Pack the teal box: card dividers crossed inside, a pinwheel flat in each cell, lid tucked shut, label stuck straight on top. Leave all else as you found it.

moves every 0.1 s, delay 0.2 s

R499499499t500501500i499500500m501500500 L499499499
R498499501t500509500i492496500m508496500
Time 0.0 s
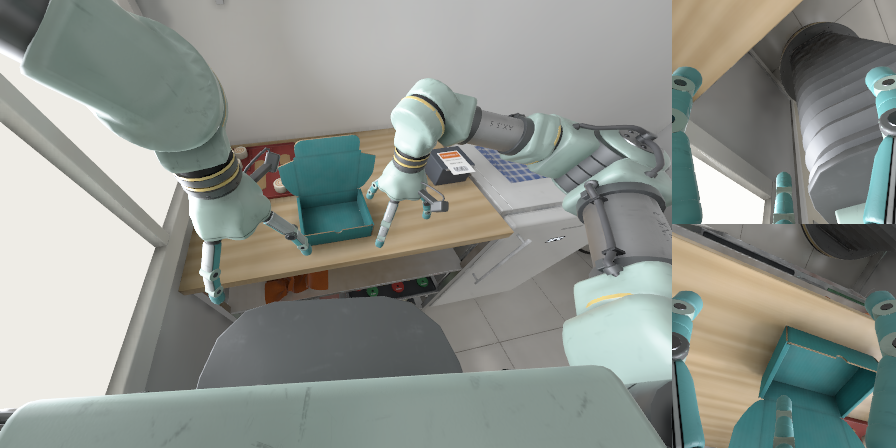C553 R535605335500600500400500495142t500418647i571541647m429541647e602557319 L470582298500600500600500505142t500582647i571459647m429459647e432471269 E497553

R497501505501499500500t500512500i490494500m510494500
R494503512502498500500t500511500i491494500m509494500
R490506520502497500500t500508499i491495499m509495499
R487508527503496500500t500506500i491495500m509495500
R485510532503495500500t500505500i491495500m509495500
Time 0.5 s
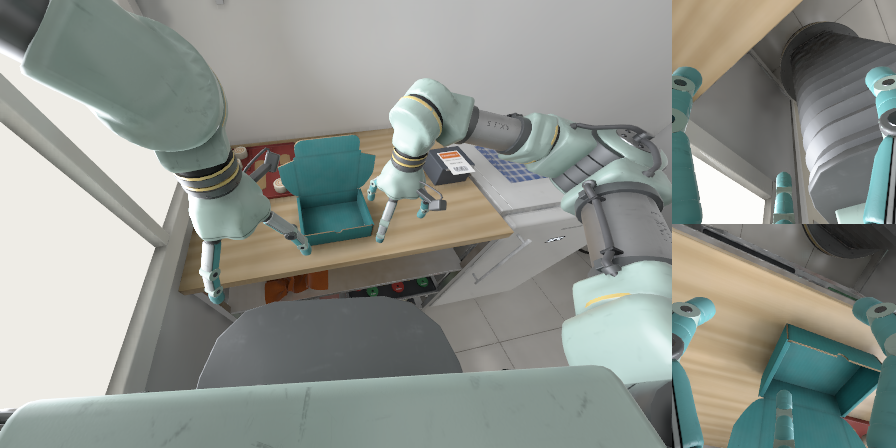C553 R534605337500600501400500494125t500430647i561535647m439535647e601557319 L470582298500600500600500505142t500582647i571459647m429459647e432471269 E497553

R484510534504494501500t500506500i490494500m510494500
R484510534504494501500t500507500i490494500m510494500
R485510533504495500500t500508500i490494500m510494500 L500499498
R485510531504495500500t500508500i490494500m510494500
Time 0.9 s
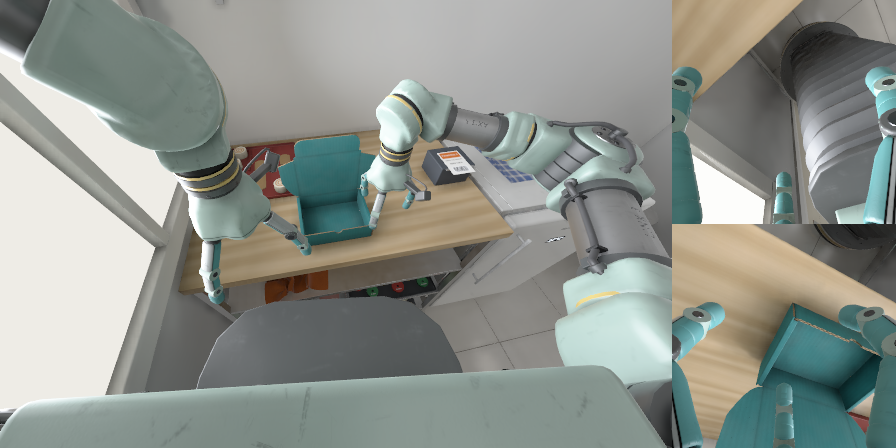C553 R530609347499600503401500488104t500437647i550529647m450529647e596558322 L470582298500600500600500505142t500582647i571459647m429459647e432471269 E497553

R488508526503496500500t500508500i496498500m504498500
R490506520503497500500t500508500i496498500m504498500
R494503512502498500500t500508500
Rt500502500i495497499m505497499
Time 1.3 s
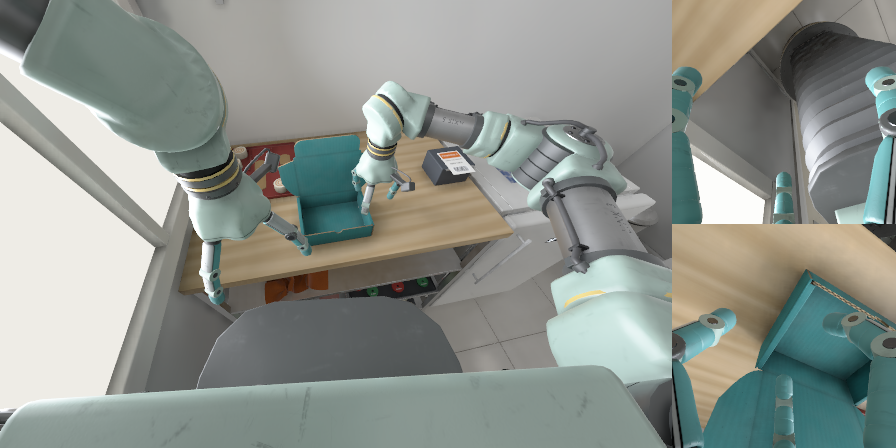C553 R525613358499600507402500482080t500447647i539523647m461523647e589559325 L470582298500600500600500505142t500582647i571459647m429459647e432471269 E497553

Rt500510498i485491496m515491496
Rt500503499i497498499m503498499
Rt500511498i491495498m509495498
Rt500499501i508505502m492505502
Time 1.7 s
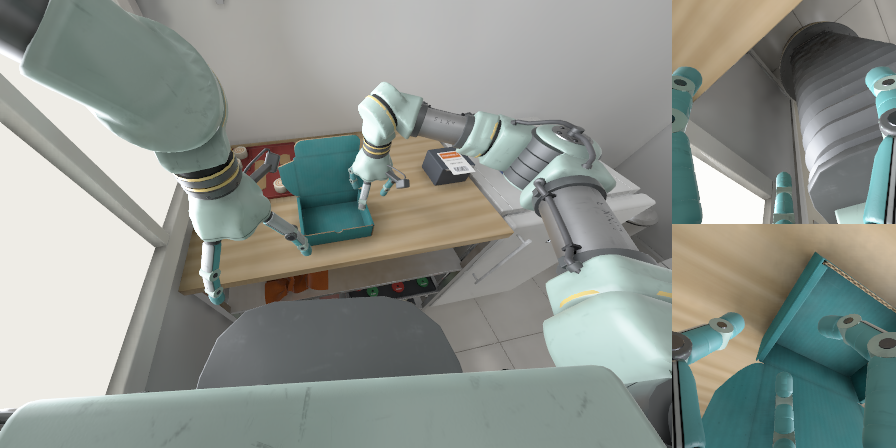C553 R524614361499600508402500481066t500454646i533519646m467519646e587559326 L470582298500600500600500505142t500582647i571459647m429459647e432471268 E497553

hold
hold
R500498498
R500497498
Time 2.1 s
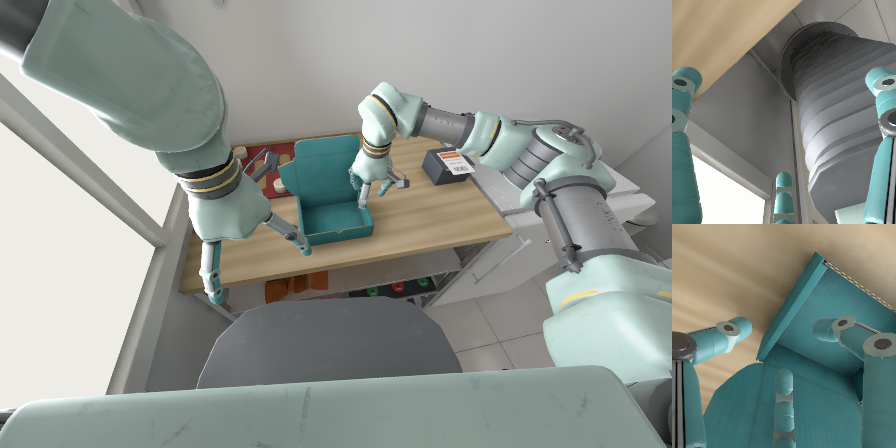C553 R524614361499600509402500481064t500459646i534520646m466520646e587560326 L470582298500600500600500505142t500582647i571459647m429459647e432471269 E497553

hold
hold
hold
hold
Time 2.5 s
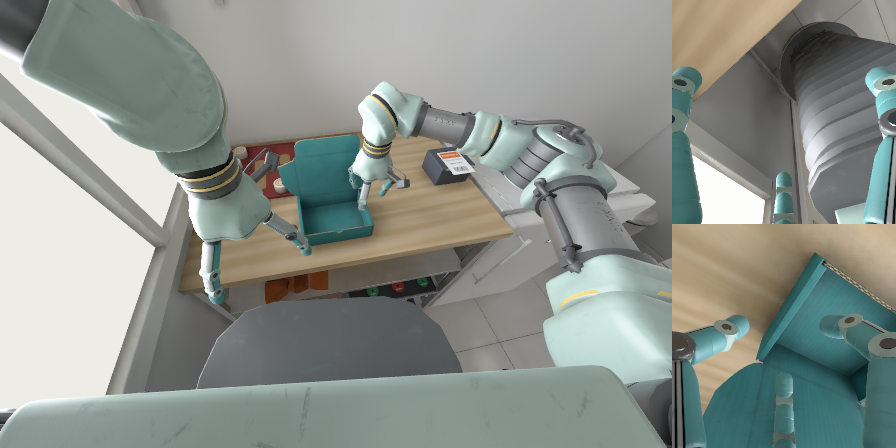C553 R524613361499600509402500481070t500457647i537522647m463522647e588559326 L470582298500600500600500505142t500582647i571459647m429459647e432471269 E497553

R500502499
R500506499
R500514499
R500519499
R500523499
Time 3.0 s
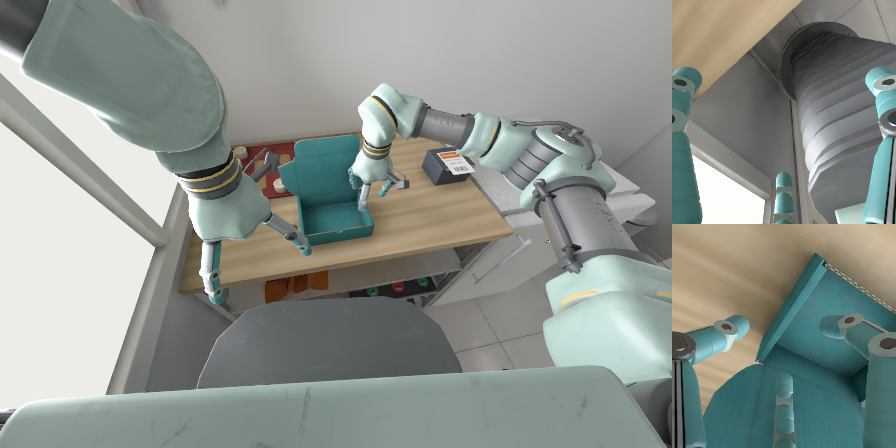C553 R524615361499600509402500481070t500457647i537522647m463522647e588560326 L470582298500600500600500505142t500582647i571459647m429459647e432471269 E497553

R500523499
R500520499
R500517499
R500512499
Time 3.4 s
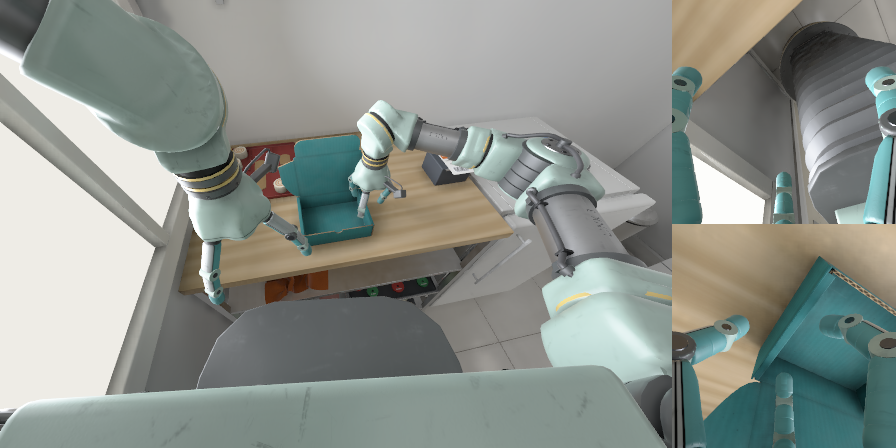C553 R524622361499600508402500481070t500457647i537522647m463522647e587564325 L470582298500600500600500505142t500582647i571459647m429459647e432471269 E497553

R500508499
R502503500
R505500500
R513499501
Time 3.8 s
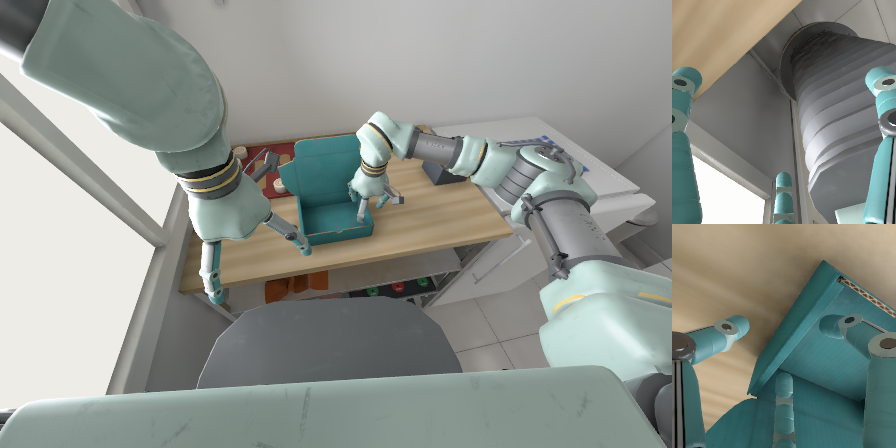C553 R524627361499600509402500481070t500457647i537522647m463522647e587568325 L470582298500600500600500505142t500582647i571459647m429459647e432471269 E497553

R521499501
R532499502
R540499502
R547498503
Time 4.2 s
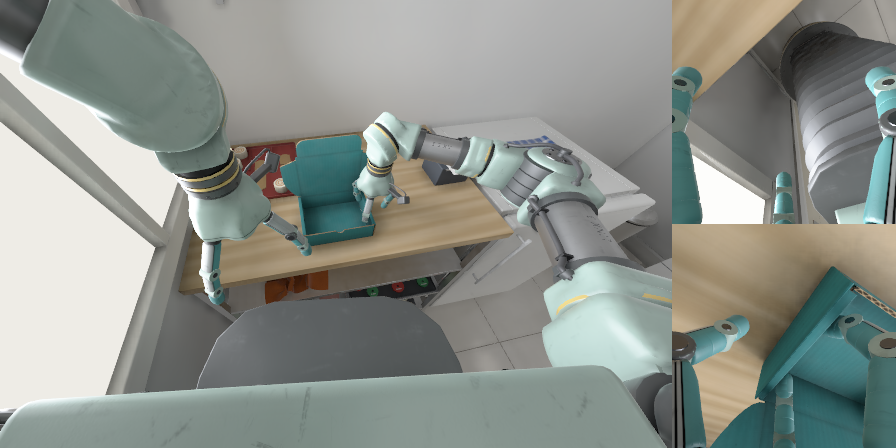C553 R528627362499600509402500481070t500457647i537522647m463522647e590568324 L470582298500600500600500505142t500582647i571459647m429459647e432471269 E497553

R549498503
R550498503
R550499503
R550499503
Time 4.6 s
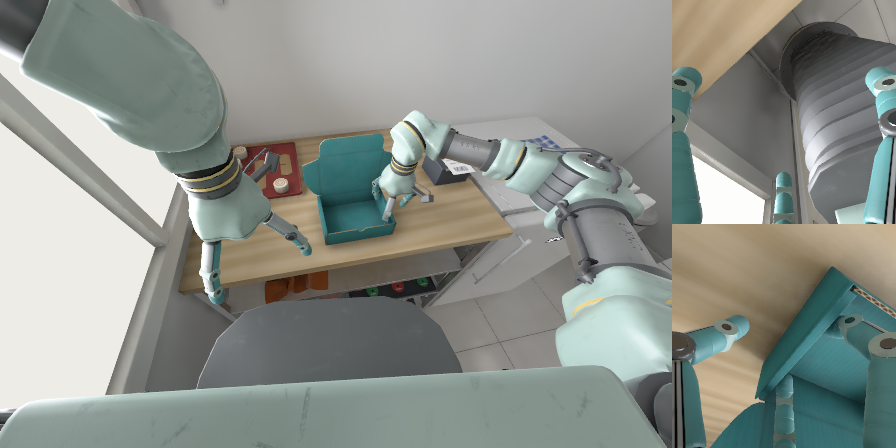C553 R543627363498600509402500481070t500457647i537522647m463522647e601567319 L470582298500600500600500505142t500582647i571459647m429459647e432471269 E497553

R550499503
R551498503
R551498503
R550498503
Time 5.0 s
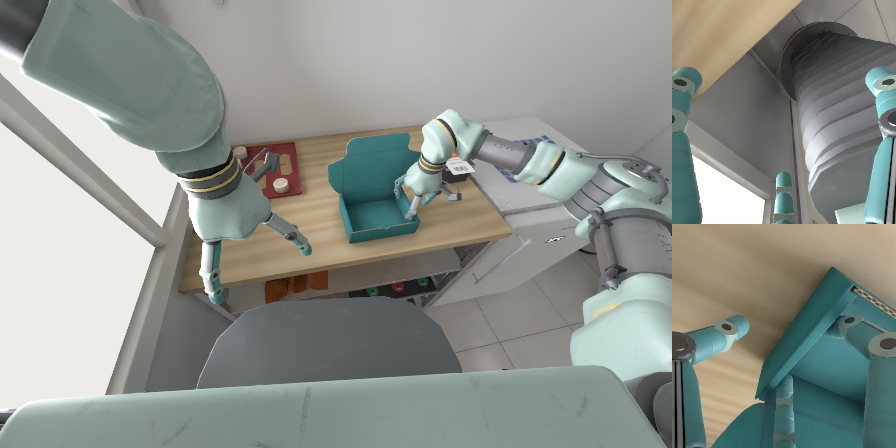C553 R560627365498600509402500481070t500457647i537522647m463522647e611566312 L470582298500600500600500505142t500582647i571459647m429459647e432471269 E497553

R550498503
R549498503
R546498503
R539498503
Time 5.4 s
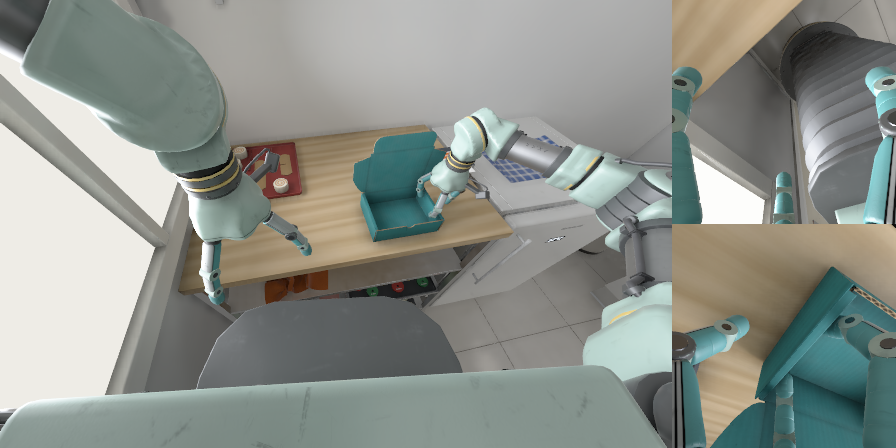C553 R577627366498600509402500481070t500457647i537522647m463522647e619565305 L470582298500600500600500505142t500582647i571459647m429459647e432471269 E497553

R531499503
R521499502
R513498501
R505496500
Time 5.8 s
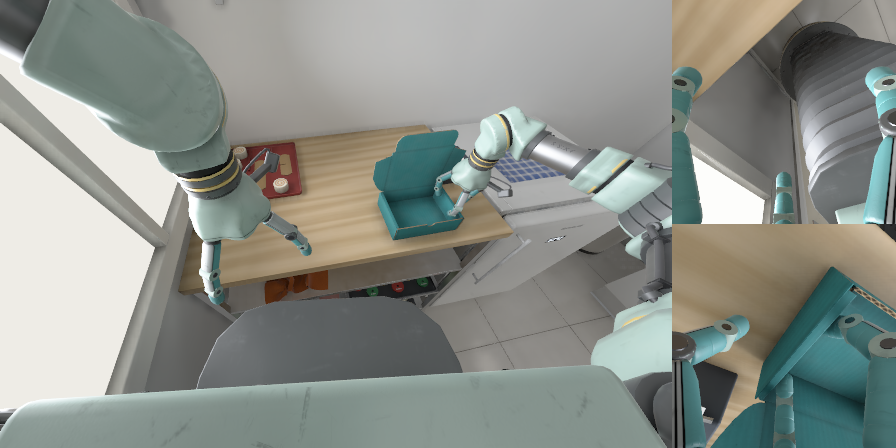C553 R590627368498600509402500481070t500457647i537522647m463522647e624564301 L470582298500600500600500505142t500582647i571459647m429459647e432471269 E497553

R500493499
R496485498
R495477496t500504500i497497500m503497500
R494469490t500512500i490494500m510494500
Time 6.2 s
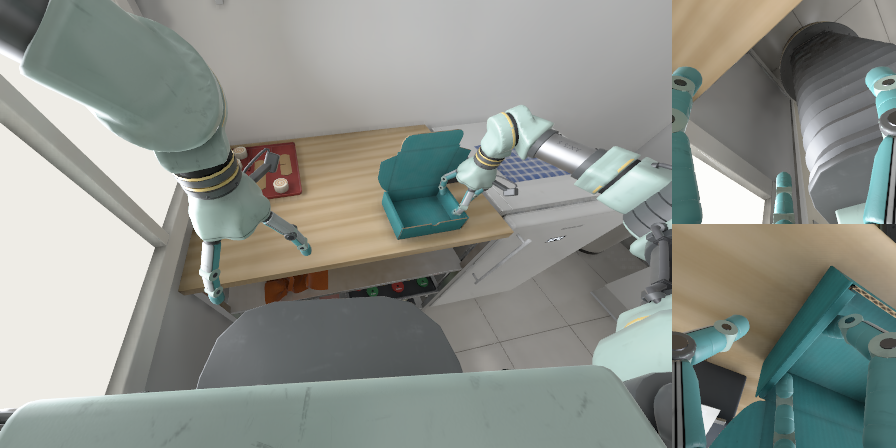C553 R593626368498600509402500481070t500457647i537522647m463522647e625563300 L470582298500600500600500505142t500582647i571459647m429459647e432471269 E497553

R493465480t500512500i490494500m510494500
R491466464t500512500i489494500m511494500
R489469450t500507500i490494500m510494500
R489473441t500506498i492495497m508495497
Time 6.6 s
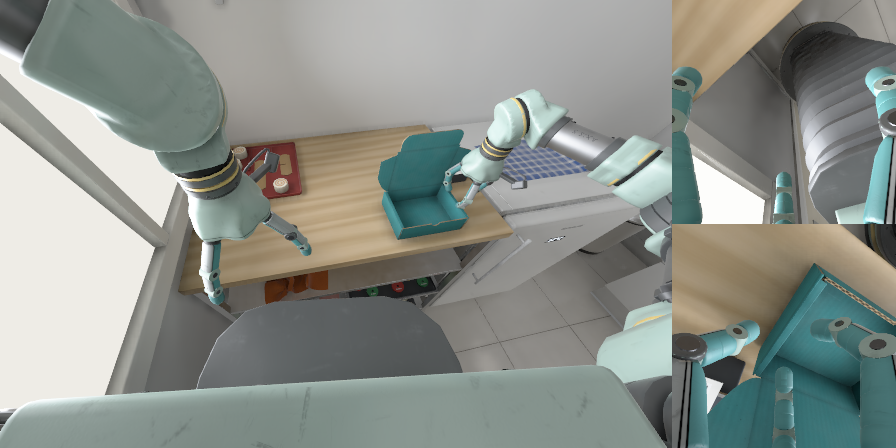C553 R591617364499600509402500481050t500468647i529517647m471517647e626559298 L470582298500600500600500505142t500582647i571459647m429459647e432471269 E497553

R489476440t500503500i498499500m502499500
R490481450t500505499i494497498m506497498
R492486463t500512496i485492494m515492494
R495492478t500501500i498499500m502499500
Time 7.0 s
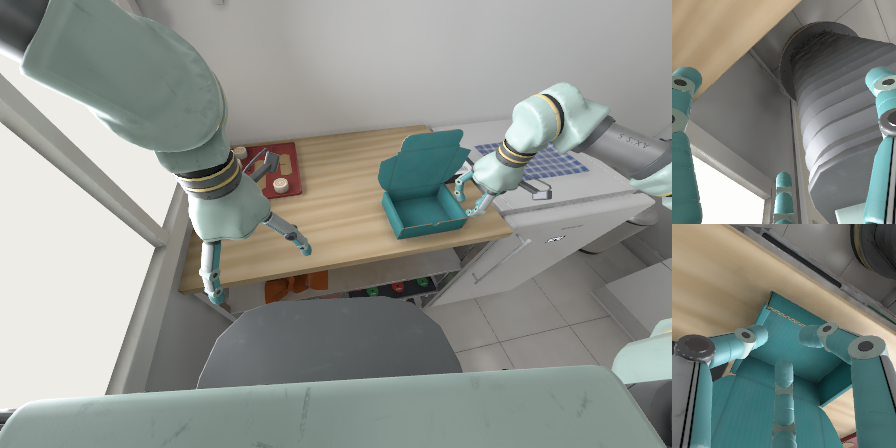C553 R588608347499600509402501481033t500475646i521512646m479512646e633556289 L470582298500600500600500505142t500582647i571459647m429459647e432471269 E497553

Rt500507498i492495497m508495497
R498498496t500494503i508504504m492504504
Rt500496502
hold
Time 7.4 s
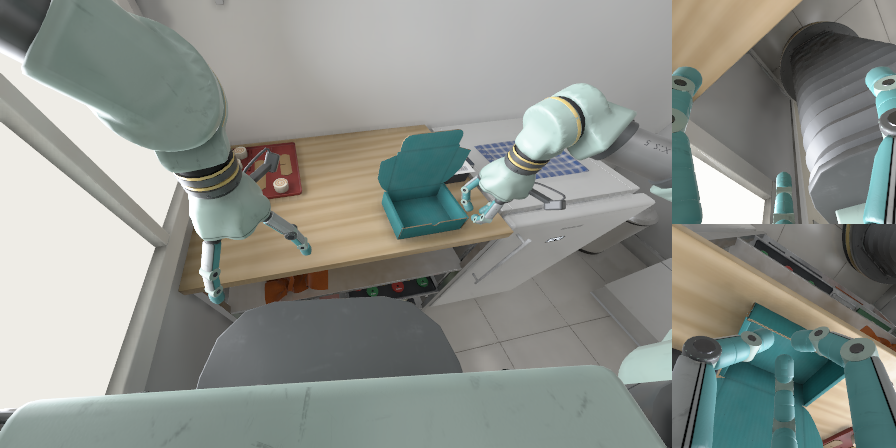C553 R586606339499600509402500481015t500483644i513507643m487508643e636555284 L470582298500600500600500505142t500582647i571459647m429459647e432471269 E497553

hold
hold
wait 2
R498498500
L499499499
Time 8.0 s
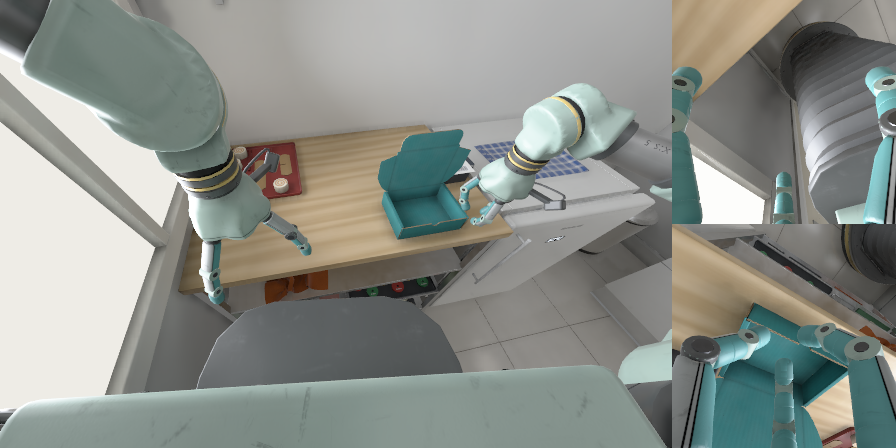C553 R586606339499600509402500481030t500477647i520511647m480511647e636555284 L470582298500600500600500505142t500582647i571459647m429459647e432471269 E497553

hold
hold
L506504502e505505512
L515510506e512509523
L529520513e529513536
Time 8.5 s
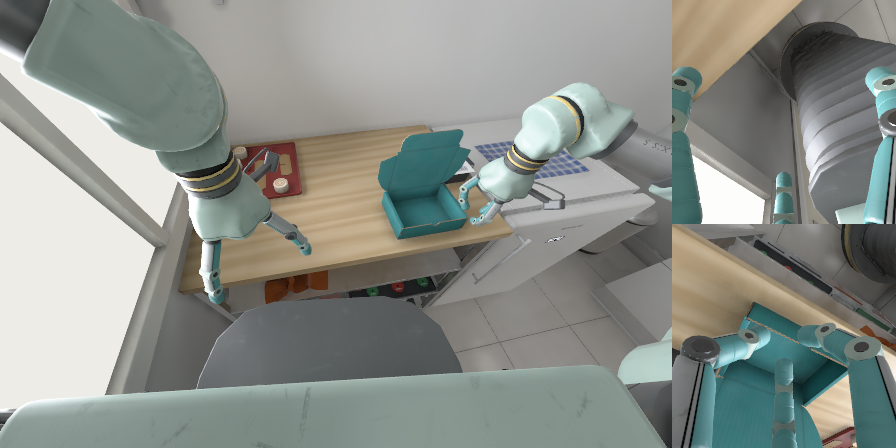C553 R586606339499600509402500481030t500477647i520511647m480511647e636555285 L470582298500600500600500505142t500582647i571459647m429459647e432471269 E497553

L538526518
R500499499 L538526517
L530521513
L517512507
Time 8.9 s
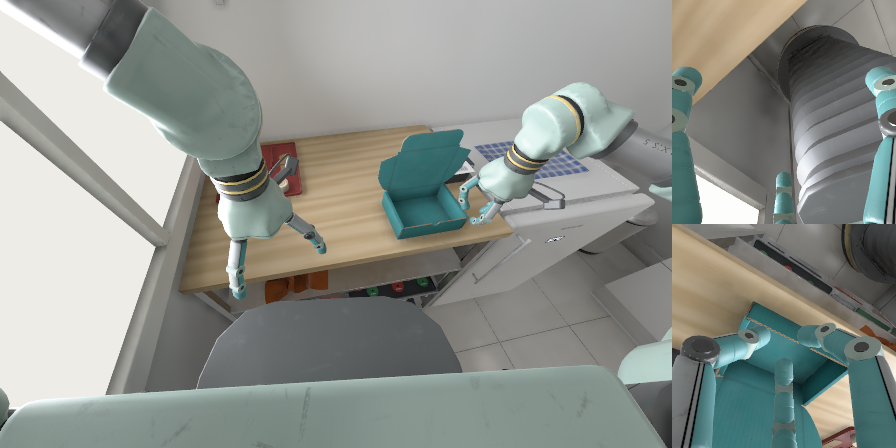C553 R586606339499600509402500481030t500477647i520511647m480511647e636555285 L477588302500600500600500506142t500582647i571459647m429459647e440474278 E497553

hold
hold
hold
hold
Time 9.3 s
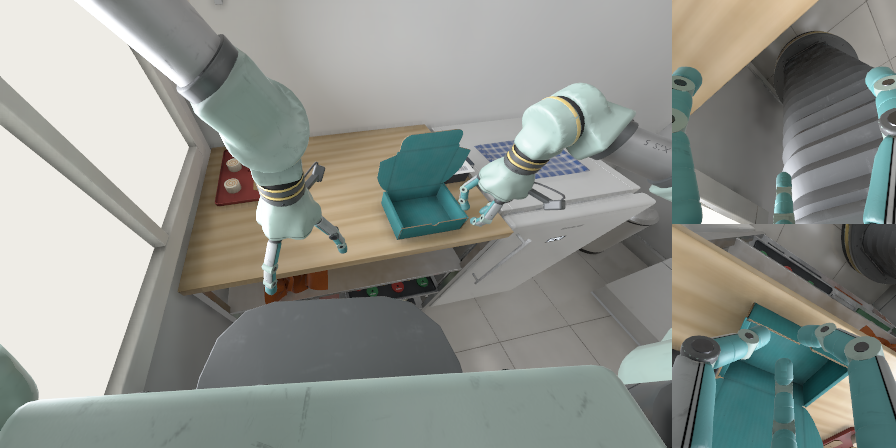C553 R586606339499600509402500481030t500477647i520511647m480511647e635554284 L485593305500600500600500505142t500582647i571459647m429459647e448477284 E497553

L500499499
hold
hold
L498498497
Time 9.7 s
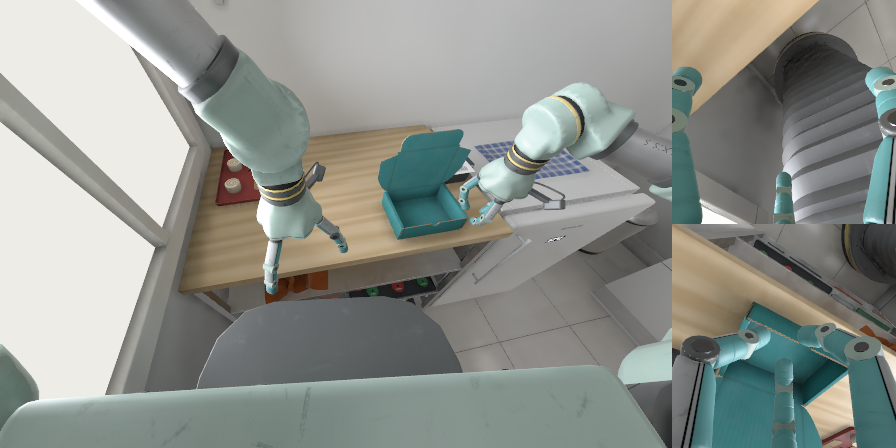C553 R586606339499600509402500481030t500477647i520511647m480511647e636555285 L485593306500600500600500505142t500582647i571459647m429459647e449477284 E497553

hold
hold
hold
hold
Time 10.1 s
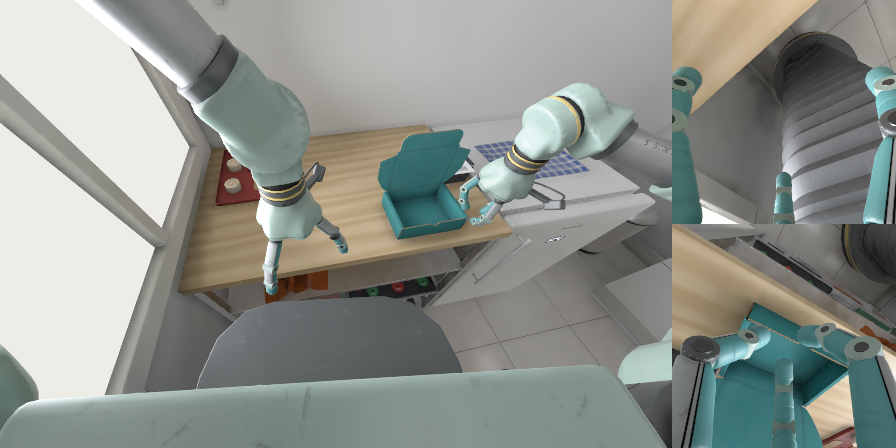C553 R586606339499600509402500481030t500477647i520511647m480511647e636555285 L485593305500600500600500505142t500582647i571459647m429459647e449477284 E497553

B502498498
B506491492
B513480484
B519470475
B525460467
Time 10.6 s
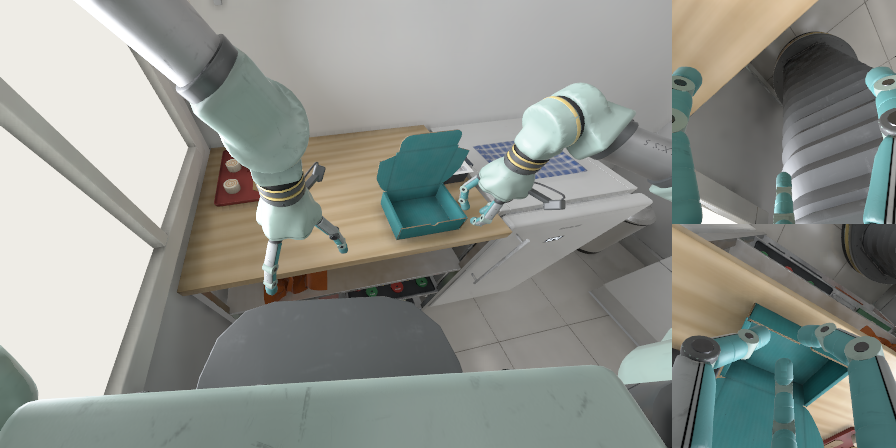C553 R586605339499600509402501481030t500477647i520511647m480511647e637555285 L485593306500600500600500505142t500582647i571459647m429459647e450477285 E497553

B530452461
B534446457
B535443454
B535442452
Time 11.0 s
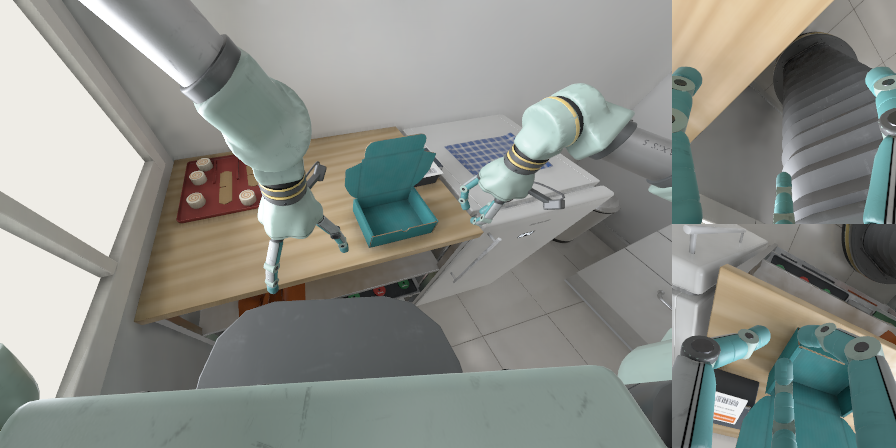C553 R587606340499600509402501481030t500477647i520511647m480511647e637555285 L486593306500600500600500505142t500582647i571459647m429459647e450478285 E497553

B535443452
B534445454
B531450459
L498499499 B527457465
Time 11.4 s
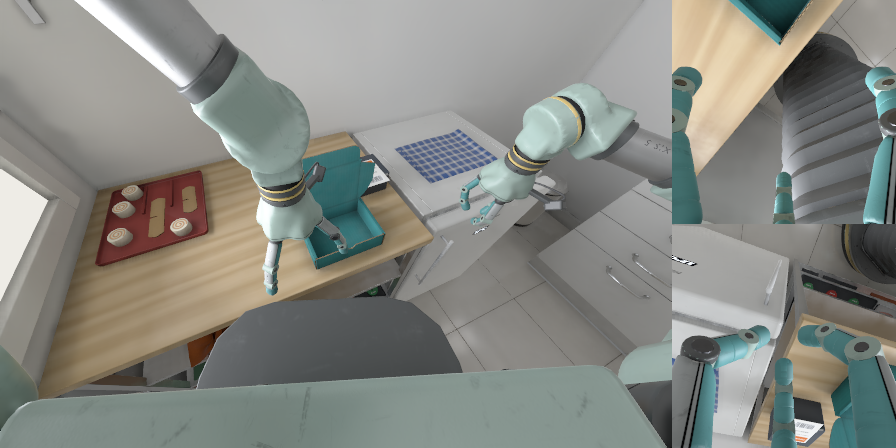C553 R586606339499600509402500481030t500477647i520511647m480511647e636554284 L485593305500600500600500505142t500582647i571459647m429459647e449477283 E497552

B522466471
B516475479
B509486488
hold
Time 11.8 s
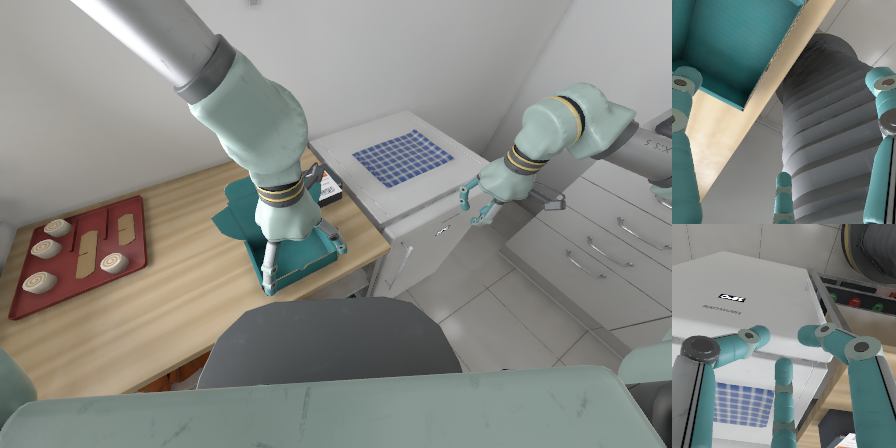C553 R585606338498600508402500481030t500477647i520511647m480511647e634554283 L484593305500600500600500505142t500582647i571459647m429459647e447477282 E497552

hold
hold
hold
hold
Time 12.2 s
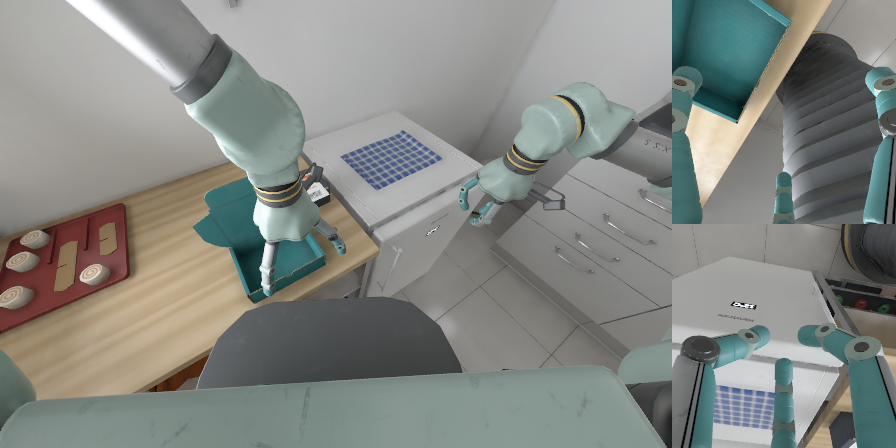C553 R585605339499600509402500481030t500477647i520511647m480511647e635554284 L484593305500600500600500505142t500582647i571459647m429459647e447477283 E497552

hold
hold
hold
hold
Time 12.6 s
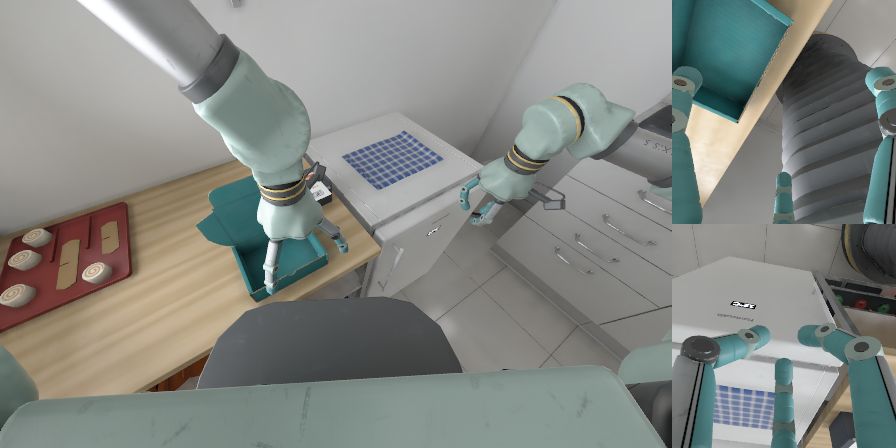C553 R586606339499600509402500481030t500477647i520511647m480511647e636555284 L485593305500600500600500505142t500582647i571459647m429459647e449477284 E497553

hold
hold
hold
hold
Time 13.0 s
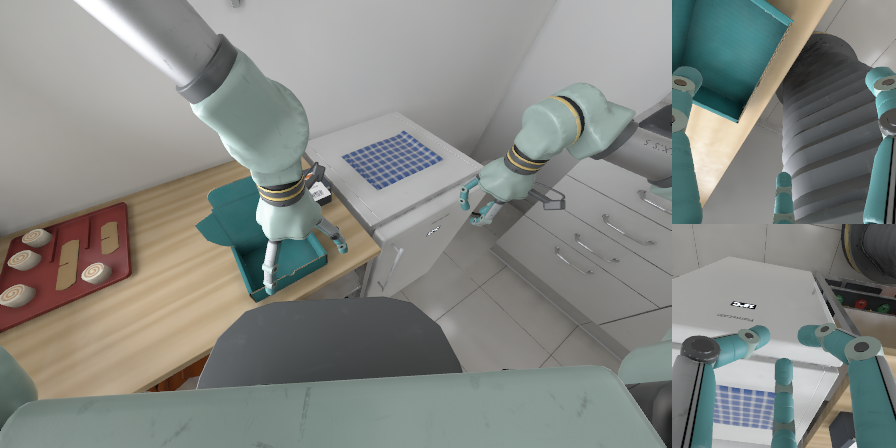C553 R586606339499600509402500481030t500477647i520511647m480511647e636555285 L485593305500600500600500505142t500582647i571459647m429459647e449477284 E497553

R499498499 L499498499
Re499503502 Le495505499
Re499506502 Le492508496
Re499510502 Le489512493
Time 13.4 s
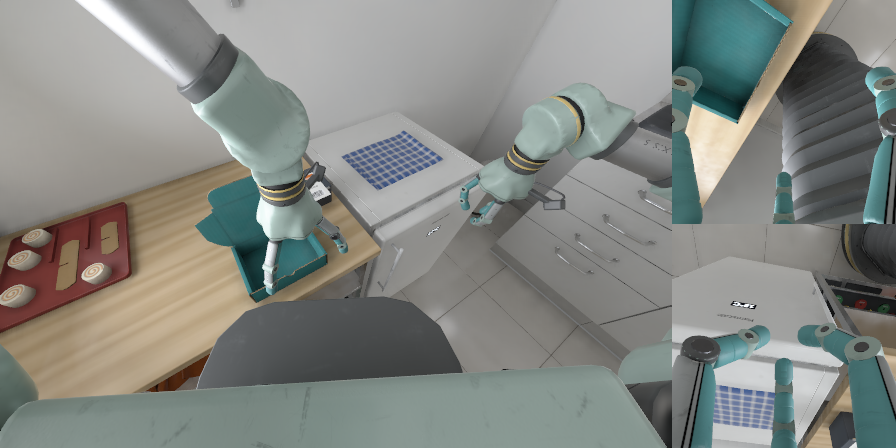C553 R586606339499600509402500481030t500477647i520511647m480511647e636555284 L485593305500600500600500505142t500582647i571459647m429459647e449477284 E497553

R499497499e498512503 Le487514491
Re498513503 Le486517490
Re498514503 Le486518489
Re498514503 Le486520488
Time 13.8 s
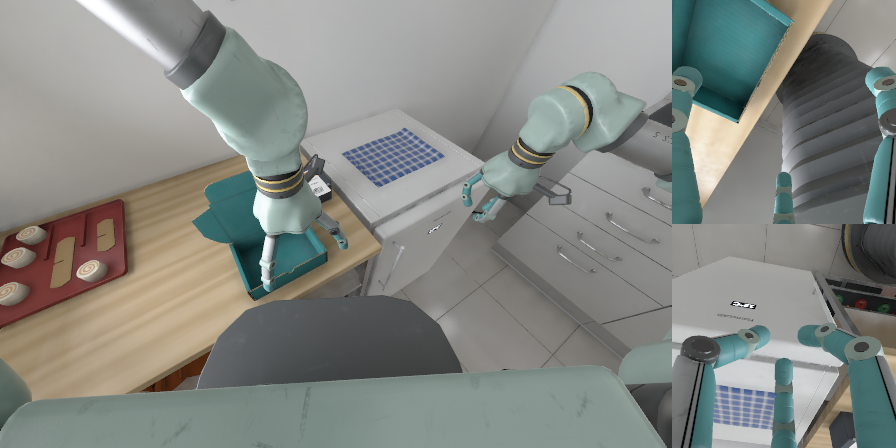C553 R586601339499600509402500481030t500477647i520511647m480511647e636553285 L485589305500600500600500505142t500582647i571459647m429459647e446476282 E497552

R499498498e497514504 Le487520489
Re497514504 Le489520489
Re497512503 Le490519491
R499499499e497510503 L499499499e489518495
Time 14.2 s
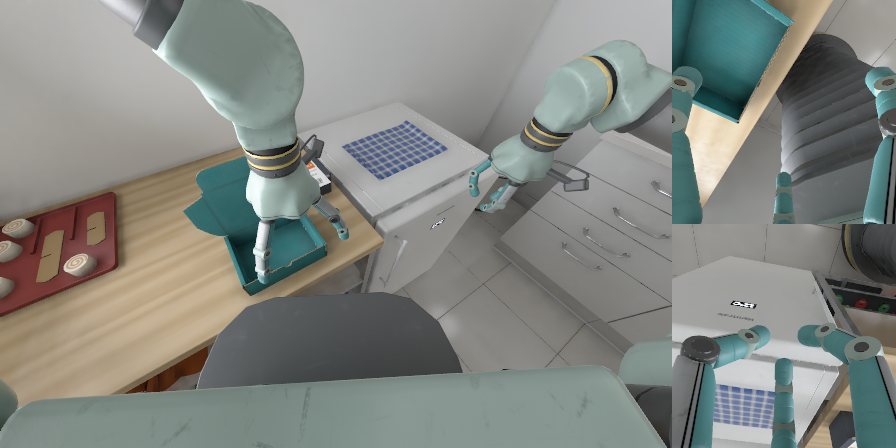C553 R586593339499600509402500481030t500477647i520511647m480511647e635549286 L485580305500600500600500506142t500582647i571459647m429459647e441473277 E497553

Re498508503 Le489516500
L499500498
hold
hold
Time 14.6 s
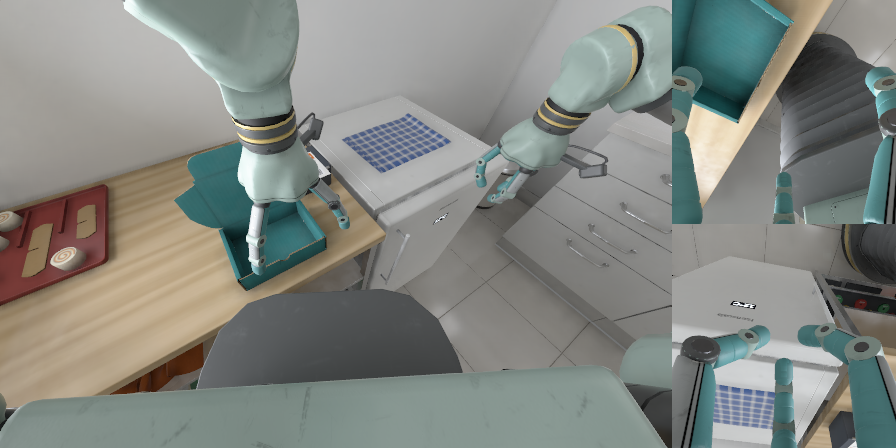C553 R586586339499600509402500481030t500477647i520511647m480511647e635546286 L485573305500600500600500505142t500582647i571459647m429459647e437472274 E497553

hold
hold
E508498
E532493
E565486
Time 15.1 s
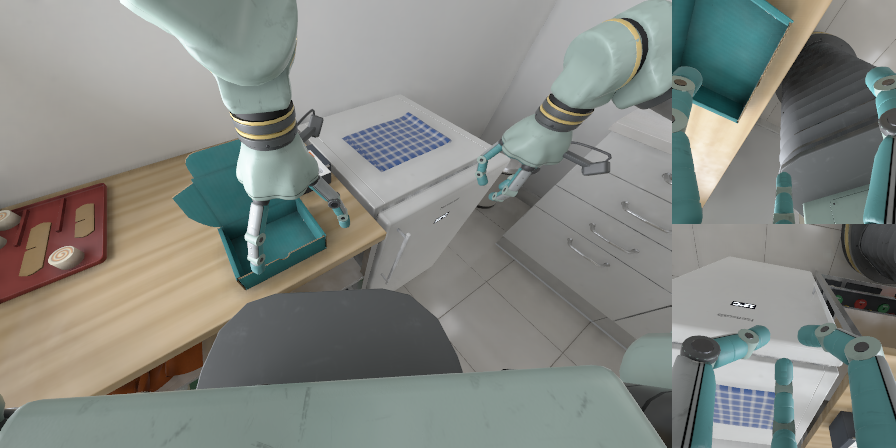C553 R586585339499600509402500481030t500477647i520511647m480511647e634545286 L485573305500600500600500505142t500582647i571459647m429459647e437472274 E497553

E597479
E616475
E617475
E599479
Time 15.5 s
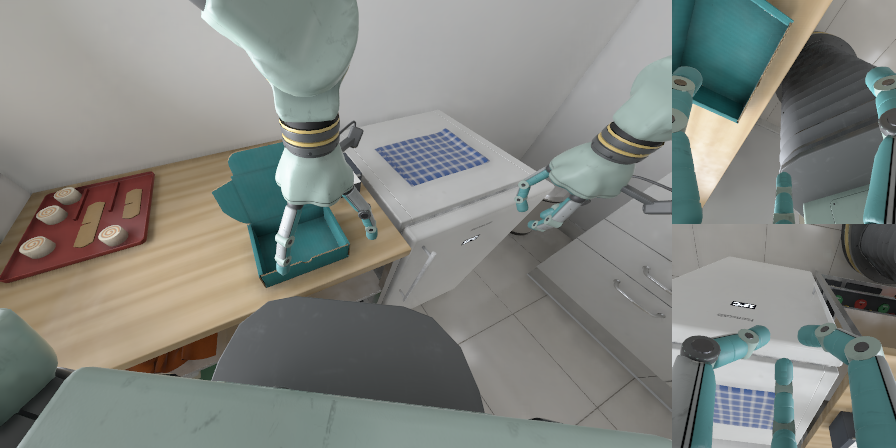C550 R606586320500600509400500501030t500477647i520511647m480511647e642546258 L500574307500600500599500485142t500582647i571459647m429459647e446473286 E509550

E565486
L499499500
hold
hold
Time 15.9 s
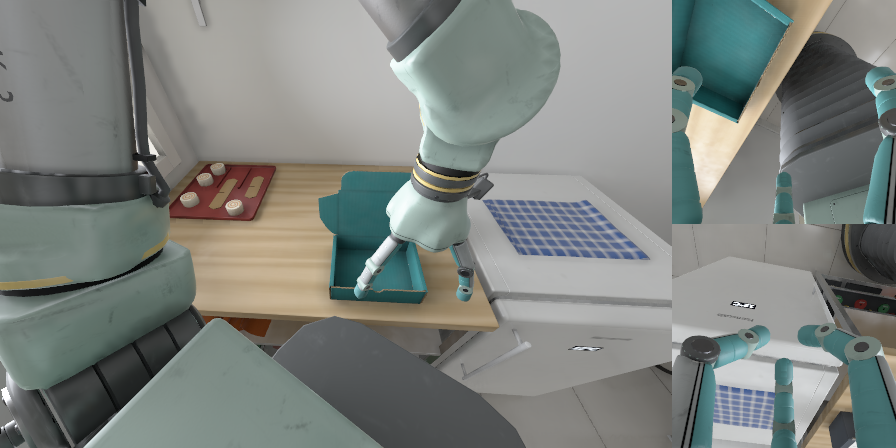C545 R633588268504600508410500543030t500477647i520511647m480511647e640548196 L531575300500600500583500445142t500582647i571459647m429459647e474475304 E534545

hold
hold
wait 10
R493496503500501502500 L490500505500501500500t500497500i497502500m503502500
R487492506499502504500 L479501512500502500500t500488500i490506500m510506500
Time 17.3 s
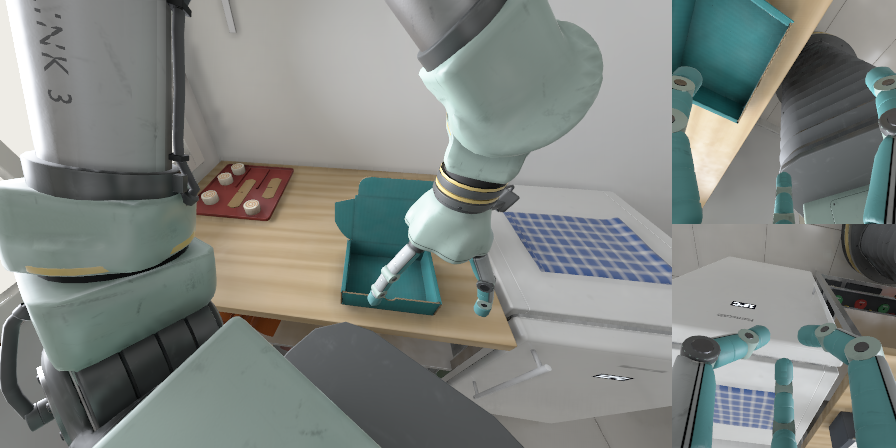C544 R634588262504600508412500547030t500477647i520511647m480511647e638548190 L535576299500600500581500441142t500582647i571459647m429459647e478475306 E536544

R475485512498504508500 L461504524500504500500t500488500i490506500m510506500e462508523
R466480517498505511500 L446506534500506500500t500490500i490505500m510505500e444518538
R459476521497506514500 L437508542500507500500t500493500i490505500m509505500e431526544
R456475523497507515500 L433509546500508500500t500495500i490506500m510506500e422536548
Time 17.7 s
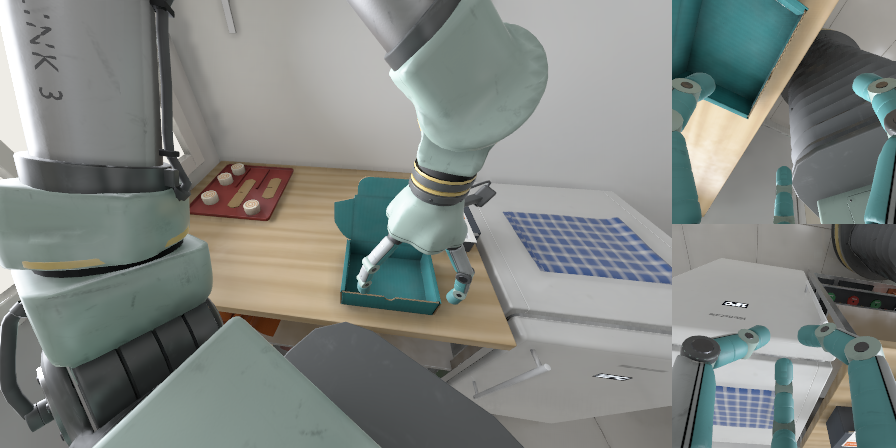C544 R629585264499600506413496549030t500477647i520511647m480511647e638547193 L527576304500600500579500439125t500570647i561465647m439465647e472475309 E536544

R455474523496507515500 L434511548500508500500t500495500i491506500m509506500e418548548
R455475522496508515500 L435512548500508500500t500494500i491506500m509506500e416561546
R455475522495507515500 L437513550501508500500t500493500i490506500m510506500e416575541
R455475522495507516500 L437514552501508501500t500492500i490506500m510505500e419586533
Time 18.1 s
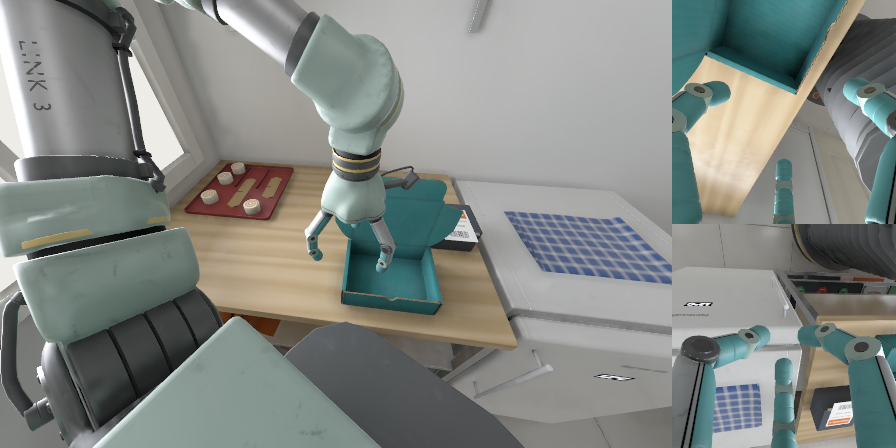C544 R615577271483598503419484556030t500477647i520511647m480511647e639545204 L506579319501600499573499432103t500563647i550471647m450471647e447486323 E536544

R455475522495507516500 L438514554501508501500t500492500i490506497m510505497e426590522
R455475522495507515500 L439515555501508501500t500491500i491505494m509505494e436588511
R456475522494507515500 L441515556501508501500t500491500i496502497m504503497e446580501
R456475522494507515500 L442516556501508501500t500491499i498501497m503502497e456570494
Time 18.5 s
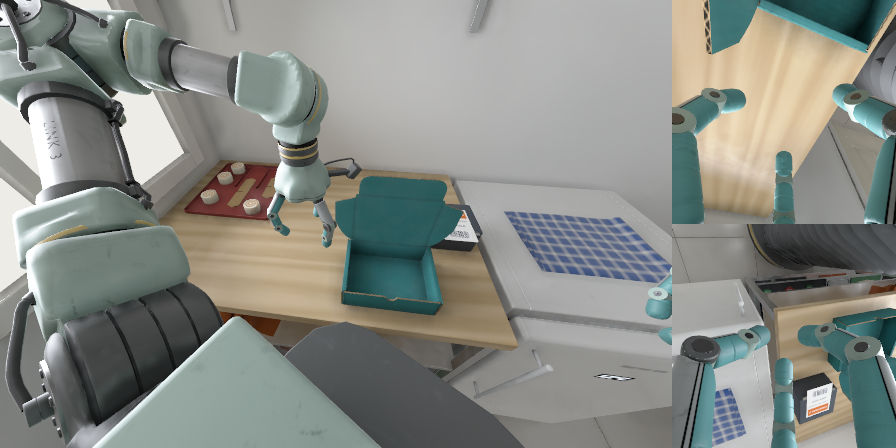C544 R600569278466594500428474564030t500477647i520511647m480511647e638544217 L486584336501600499567499426078t500554647i538478645m462478645e418513335 E536544

R456476521494506515500 L443517557501508501500t500494496i499500499m501501499e467560491
R456476522494506515500 L444517557501508501500t500495499i491505496m509505496
R456476521493506515500 L445517558501508501500t500497497i500500499m500500499
R457476521492506515500 L446517559501508501500t500494499i496502499m504502499
